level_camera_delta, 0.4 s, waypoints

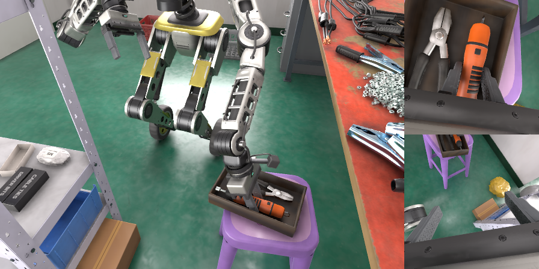R -208 335 754, 33 74 -59, -54 -36 -76, 110. L 144 623 434, 39 90 -19, -43 -1 -90, 33. Camera 1077, 0 65 76, 100 1 0

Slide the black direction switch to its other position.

R500500500500500500501 L500500500500500500515
